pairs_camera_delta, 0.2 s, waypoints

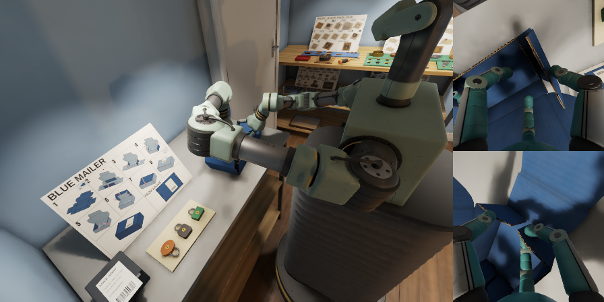R 103 -77 1046, -35 55 76, 82 58 -4, 39, tips 0 -67 146, 8 -3 143, -6 -3 141. L -11 -10 874, 6 83 55, -44 51 -73, 67, tips 0 48 147, 34 -19 147, -33 -19 147. Base. Camera 677, -13 -75 -65

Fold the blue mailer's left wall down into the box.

R: position x=+0 y=+4 z=+4 rotation rx=-0.5 ry=+0.7 rz=-0.8 grip=-15 thumb thumb_x=+0 thumb_y=+4 thumb_z=+1 index index_x=-12 index_y=+0 index_z=-6 middle middle_x=+12 middle_y=-1 middle_z=-6 | L: position x=-6 y=+0 z=-12 rotation rx=+0.6 ry=+0.6 rz=+0.0 grip=-5 thumb thumb_x=+0 thumb_y=-9 thumb_z=+0 index index_x=-1 index_y=+0 index_z=+0 middle middle_x=+0 middle_y=+0 middle_z=+0 | base forward=+0 left=+0 turn_left=+0.0
